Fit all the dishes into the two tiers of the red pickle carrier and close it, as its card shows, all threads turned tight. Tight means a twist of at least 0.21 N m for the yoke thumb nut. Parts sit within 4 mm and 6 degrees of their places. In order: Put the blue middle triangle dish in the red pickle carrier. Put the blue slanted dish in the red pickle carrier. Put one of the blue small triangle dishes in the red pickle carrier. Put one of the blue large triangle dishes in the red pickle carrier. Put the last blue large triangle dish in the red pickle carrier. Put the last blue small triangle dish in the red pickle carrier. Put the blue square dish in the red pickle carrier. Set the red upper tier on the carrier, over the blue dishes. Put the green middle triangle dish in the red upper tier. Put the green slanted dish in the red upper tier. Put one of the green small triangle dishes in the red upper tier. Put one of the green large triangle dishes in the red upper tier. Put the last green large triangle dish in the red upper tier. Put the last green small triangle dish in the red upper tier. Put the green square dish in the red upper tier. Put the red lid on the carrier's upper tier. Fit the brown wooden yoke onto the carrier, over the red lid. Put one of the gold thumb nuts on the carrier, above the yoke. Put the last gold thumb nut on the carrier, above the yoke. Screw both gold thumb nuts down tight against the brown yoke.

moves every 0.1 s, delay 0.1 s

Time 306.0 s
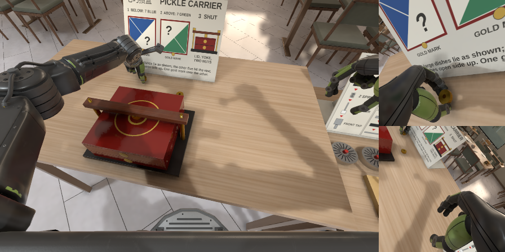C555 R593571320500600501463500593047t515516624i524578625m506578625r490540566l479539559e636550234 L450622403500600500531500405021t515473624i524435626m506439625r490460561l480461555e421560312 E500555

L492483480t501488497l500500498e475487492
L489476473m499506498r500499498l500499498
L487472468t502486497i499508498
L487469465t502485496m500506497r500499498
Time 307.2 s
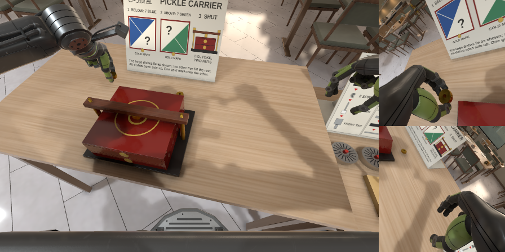C555 R593571320500600500463500593047t515516624i524578625m506578625r490540566l479539559e636550234 L436587364500600501532501405020t515472624i524435626m506439625r490457556l478458551e386542288 E500555

L489478458
L489486460
L490492465
L492495473
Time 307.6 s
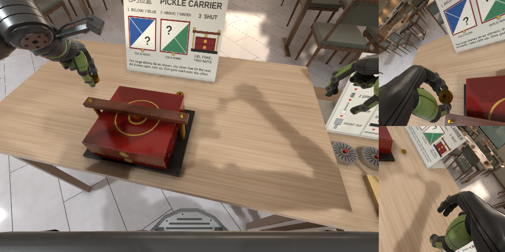C555 R593571320500600501463500593047t515516624i524578625m506578625r490540566l479539559e636550235 L431578346500600501531501405020t515472624i524435626m506439625r490457556l478458551e378541275 E500555

L494497481
L497499490
hold
hold
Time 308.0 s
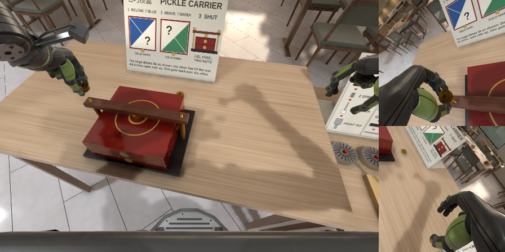C555 R593571320500600501463500593047t515516624i524578625m506578625r490540566l479539559e636550235 L428577338500600501531501405020t515472624i524435626m506439625r490457556l478458551e375542269 E500555

Lt503486496i499509497m499506498
hold
hold
L499500499
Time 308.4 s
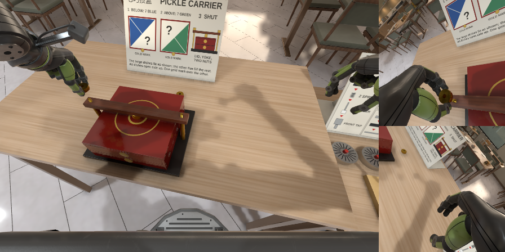C555 R593571320500600501463500593047t515516624i524578625m506578625r490540566l479539559e636550235 L428577337500600500531500405020t515472624i524435626m506439625r490457556l478458551e375542269 E500555

L498502499500501499500
L498504499
L498505499500500499500m500504498
L498505499
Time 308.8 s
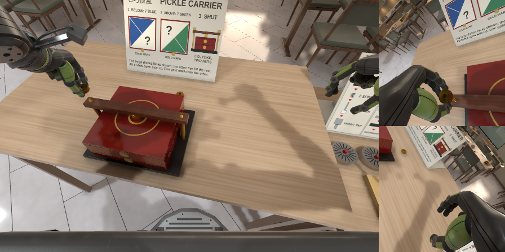C555 R593571320500600501463500593047t515516624i524578625m506578625r490540566l479539559e636550235 L428578337500600500531500405020t516472624i525435626m506440625r490457556l478458551e374543268 E500555

L499505500500500499500
L500505500
L499505499
L499504499
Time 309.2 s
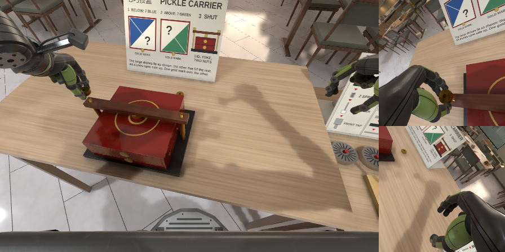C555 R593571320500600501463500593047t515516624i524578625m506578625r490540566l479539559e636550235 L428581337502600500531499405020t516472624i525435626m506440625r490457556l478458551e374544267 E500555

L500504499
L500504500
L500504500
L500503499
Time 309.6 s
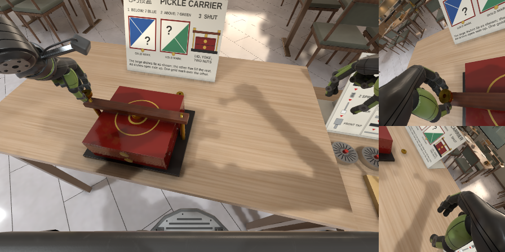C555 R593571320500600501463500593047t515516624i524578625m506578625r490540566l479539559e636550235 L428583337502600500531499405020t516472624i525435626m506440625r490457556l478458551e373544267 E500555

L500502499
L499502500
L499502500
L499502499
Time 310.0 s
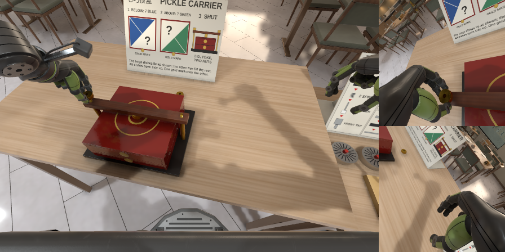C555 R593571320500600501463500593047t515516624i524578625m506578625r490540566l479539559e636550235 L428585337502600500531499405020t516472624i525435626m506440625r490457556l478458551e373545267 E500555

L500502499
L500502500
L500502500e500498500
L500502499t501486496i498510497m501504499e500496499
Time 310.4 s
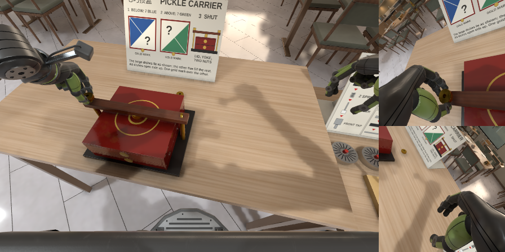C555 R593571320500600501463500593047t515516624i524578625m506578625r490540566l479539559e636550235 L428586337502600500531500405020t516472624i525435626m506440625r490457556l478458551e373545266 E500555

L500502499e500497499
L500503499e501502501
L500499500e500501501
Le500498500
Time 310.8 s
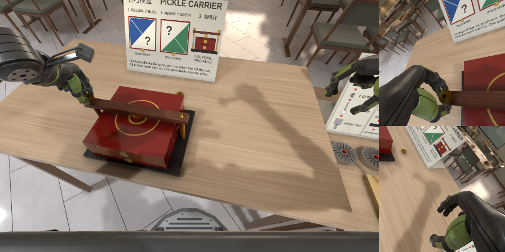C555 R593571320500600501463499593047t515516624i524578625m506578625r490540566l479539559e636550235 L427587338501600501531500405020t515472624i524435625m507439625r490457556l478458551e373545266 E500555

hold
hold
hold
hold
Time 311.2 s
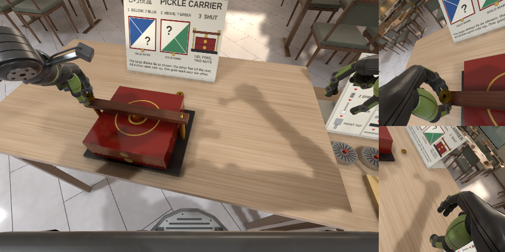C555 R593571320500600501463500593047t515516624i524578625m506578625r490540566l479539559e636550235 L427587337502600500531500405020t515472624i524435625m507439625r490457556l478458551e373544266 E500555

Rt500503500i500498500m500499500 Lt501492498i499505498m500502499
Rt501513498i499494499m500495499r500500499l500500499 Lt500499500i500501500m500501500
Rt500505500i499497500m500498500r499500500l501500500 Lt500502500i500498500m500498500
Rt501514498i499492499m500493499r500500498l500500499 Lt500504500i500496500m500496500
Rt499495501i500501500m500500501r500500501l500500501 Lt500509500i500491500m500487500r500501502l500501501
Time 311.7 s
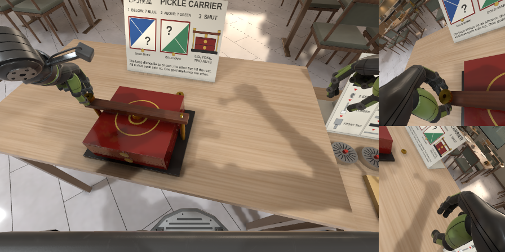C555 R593571320500600501463500593035t516524624i523573625m506575625r490540565l479539559e636550235 L428587337502600500531500405024t515475624i525434625m507438625r490457556l478458551e373544266 E500555

Lm500485500r500503503l501502503
Lt500504500i499495500m500491500r500502506l501503504
Lr500501504l501501505
Lm500501500r500500503
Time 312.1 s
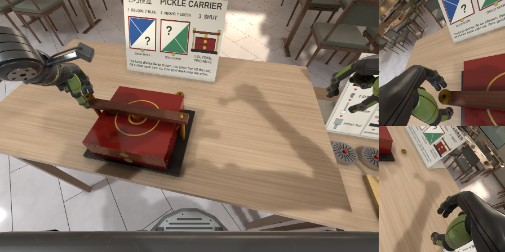C555 R593571320500600501463500593039t515520624i523574625m506574625r490540566l478539560e636550235 L428587337502600500531499405042t515482624i524425625m507424625r490460561l479461555e373544266 E500555

Lr500500502l500500503
R497504501 L499494500r500500502
R493513503 L498483501500501500500r500500502l500500502
R485518508 L494474504500504500500r500500502
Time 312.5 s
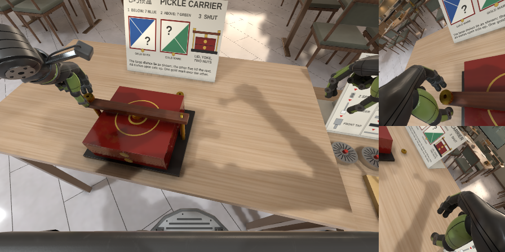C555 R593573320500600501463499593040t515519624i523574625m506574625r490540566l478539560e636550235 L427585338502600500531499405041t515482624i524425625m507425625r490460564l479461558e373544266 E500555

R474518514500501500500 L487471509500509500500r500500502
R465516519 L480475509500515500500
R458513523 L474480503500521500500
R455510525501501500500 L473486491500524501500
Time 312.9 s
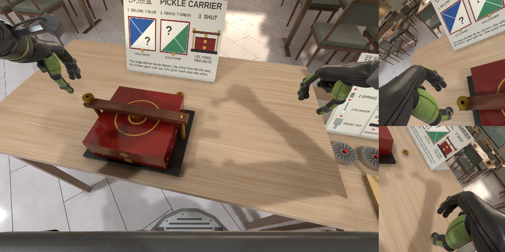C555 R580581327500600500463500593040t515519624i523574625m506574625r490540566l479539560e636549243 L421574341501600499514499401041t515482624i524425625m507425625r490460566l479461559e372543263 E500555

R454508525 L476491477501526501500
R455506524e482493552 L482494468501525500500
R455505524500501500500 L488496463501522500500
R455504525 L493498465501517501500
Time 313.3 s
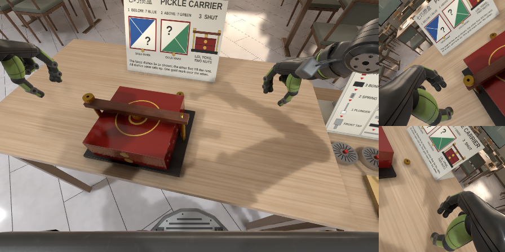C555 R560585338500600500464500593040t515519624i523574625m506574625r490540566l479539560e631547266 L412571330500600500477500403041t515482624i524425625m507425625r490460566l479461559e369547248 E500555

R456505525501501500500 L497499472500511501500
R456506526 L499499482499506500500
R455506526501501500500 L500499491
R455506525e463498538
